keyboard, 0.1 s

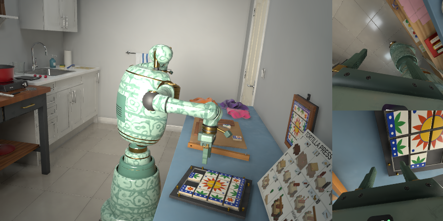R 212 498 1073, 0 100 -2, -34 -1 -94, 66. L -6 403 2128, 0 100 0, 44 0 -90, 110. Base. Camera 569, 2 26 96, 100 -7 0

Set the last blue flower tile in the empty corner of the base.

R> d12 w21
